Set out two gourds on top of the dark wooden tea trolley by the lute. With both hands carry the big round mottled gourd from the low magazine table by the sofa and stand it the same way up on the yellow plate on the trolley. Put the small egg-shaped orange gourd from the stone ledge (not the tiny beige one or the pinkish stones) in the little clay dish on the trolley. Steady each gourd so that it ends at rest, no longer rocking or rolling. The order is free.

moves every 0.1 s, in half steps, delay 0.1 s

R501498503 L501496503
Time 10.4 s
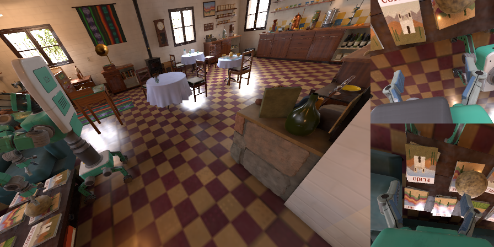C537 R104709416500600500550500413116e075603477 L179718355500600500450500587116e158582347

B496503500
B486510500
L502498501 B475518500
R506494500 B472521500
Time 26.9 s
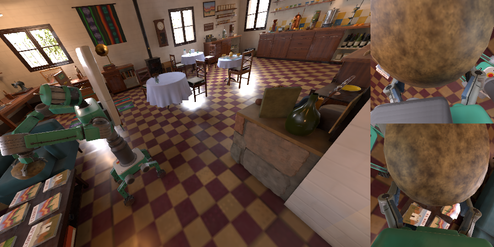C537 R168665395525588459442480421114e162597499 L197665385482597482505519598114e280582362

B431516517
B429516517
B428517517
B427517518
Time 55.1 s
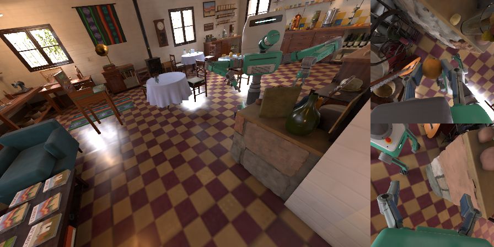C537 R632665597545587480496479402116e561600676 L749646539485599491403488522040e831576584

L596500568502478501500
L599502564503478499500
L600504562503478499500
L603506559501480498500
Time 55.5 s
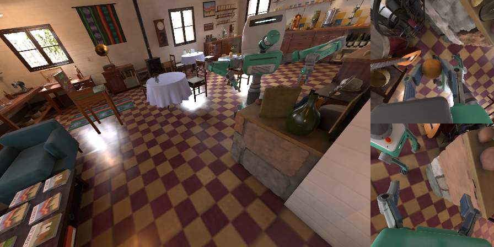C537 R632665597545587480496479402116e561600676 L771646555487598489401487504040e856583601

L604508555501482498500
L605508554503482499500
L606510550503482499500
L607510548501482498500
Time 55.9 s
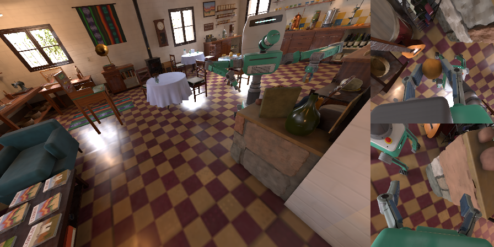C537 R632665597545587480496479402116e561600676 L792647566488598487401486491040e872602620

L607512546501482498500
L607512546503482497500
L608514544503482497500e508616588
L608516542501482498500e500586594
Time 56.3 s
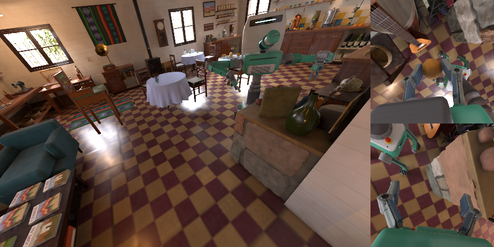C537 R633665597545587480496479402116e561600676 L811650574489598486403486480040e877624634

L611518541501482498500e501556605
L611518541503482497500e501524603
L612518539503482497500e500502601
L610518536501480498500e498488602
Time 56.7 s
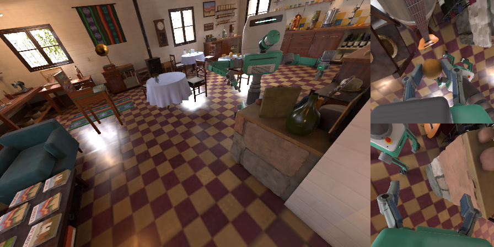C537 R633665597545587480496479402116e561600676 L833654582490598485406486468040e877638655

L611520534501478498500e497470597
L611522532501478498500e493472584
L610522530501478498500e489490563
L609526526499478497500e486502550
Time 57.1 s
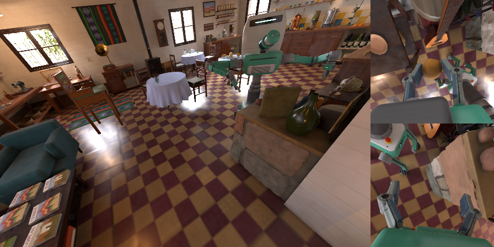C537 R633665597545587480496479402116e561600676 L856658589493599485412487455040e876634675

L610530524499476497500e487506534
L607532519501476498500
L608536515501474498500
L608540510501472498500
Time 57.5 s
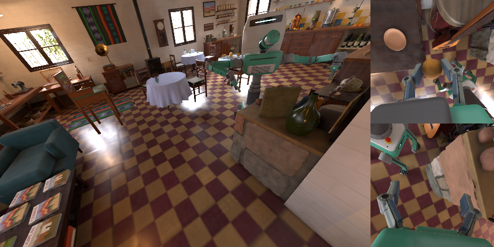C537 R633665597544587480496479402116e561600676 L878665594495599484420487441040e874635684

L604546509501468498500
L600548508499466497500
L590552507499466497500
L577554507499470497500
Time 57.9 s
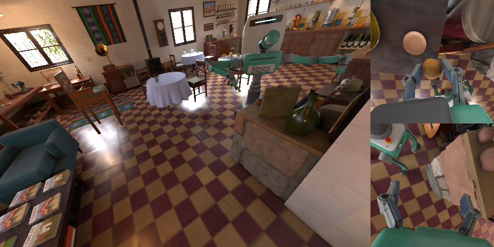C537 R633665597544587480496479402116e561600676 L900675596499599484435487425040e874636683

L557558505501480498500
L537556503
L518536502
hold
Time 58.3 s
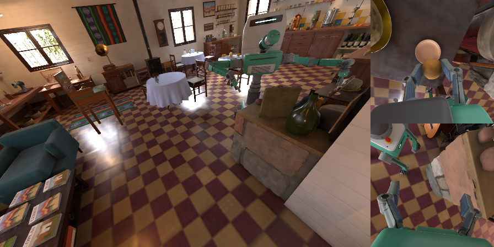C537 R633665597544587480496479402116e561600676 L913687597501599484447487416040e874638681

hold
hold
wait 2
L497496501
L495494503
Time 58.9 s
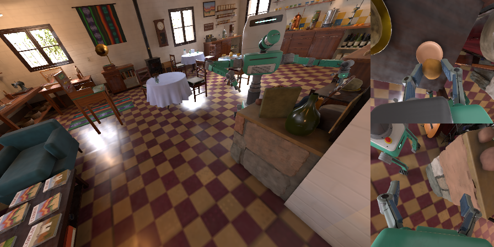C537 R633665597544587480496479402116e561600676 L914689597502599484447487416040e874638681

hold
hold
hold
L501522498
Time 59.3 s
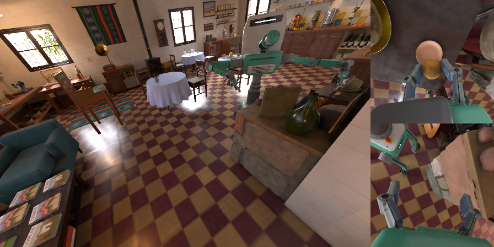C537 R633665597544587480496479402116e561600676 L913689597502599484447487416040e874638681

L503548497
L504564499
L506562500e494524492
L504556501
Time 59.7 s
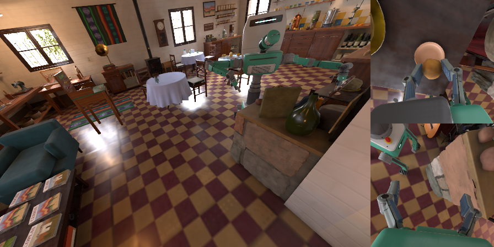C537 R633665597544587480496479402116e561600676 L914699596502599484447488416040e873641679

L502546501
L499532502
L499522502
L499510502
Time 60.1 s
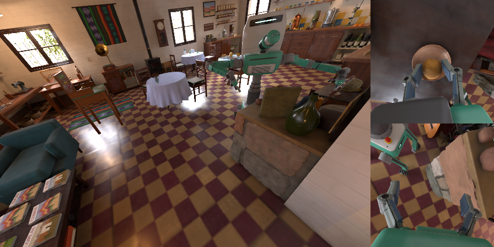C537 R633665597544587480496479402116e561600676 L915709596502599484447487416040e873644678

hold
hold
L499498502500500500510
L499498502500500500505
hold
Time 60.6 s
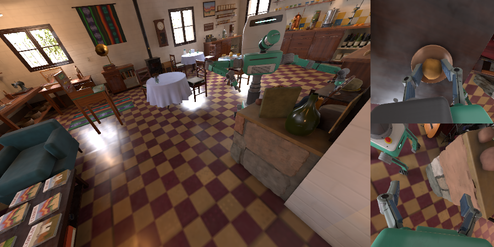C537 R633665597544587480496479402116e561600676 L915710596502599484447487416040e872644678

hold
L499486502
L498468506
L495450511498500499521
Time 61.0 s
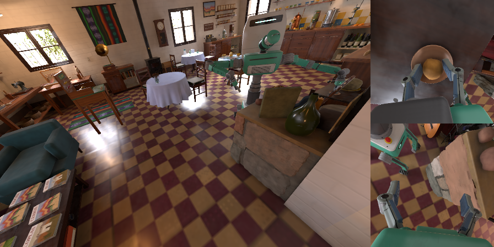C537 R633665597544587480496479402116e561600676 L915709596502599484447487416046e873643679

L493436517
L490424520500500500540
L487412523500500500540e499482525
L483410528500500500540e496484528
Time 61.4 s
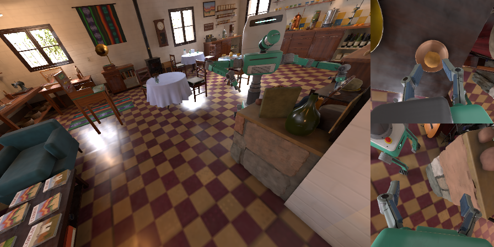C537 R633665597544587480496479402116e561600676 L913697599502599483447487416045e872640683

L482414530500500500540e496484526
L480426530502500501538e497482522
L481436528e495488522
L485452521
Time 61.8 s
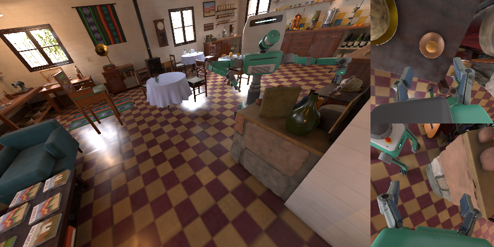C537 R633665597544587480496479402116e561600676 L910680604502599484447487416085e871637689

L493476510
hold
hold
hold
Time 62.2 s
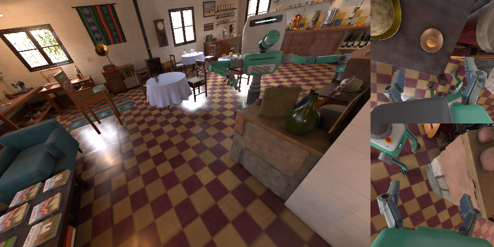C537 R633665597544587480496479402116e561600676 L908675607502599484447488416116e871636691

hold
hold
hold
hold
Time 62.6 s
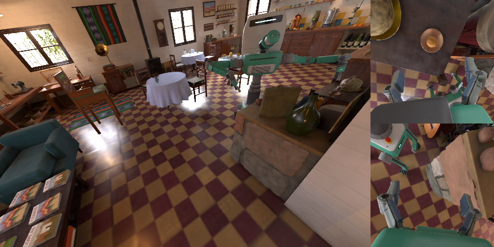C537 R633665597544587480496479402116e561600676 L908675607502599484447488416116e871636691

hold
hold
hold
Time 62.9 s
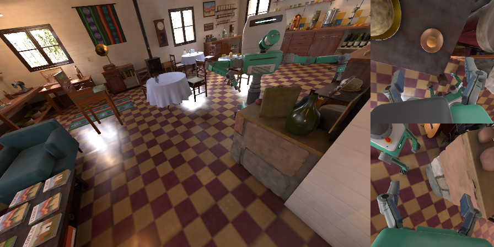C537 R633665597544587480496479402116e561600676 L908675607502599484447488416116e871636691

hold
hold
hold
hold
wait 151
done
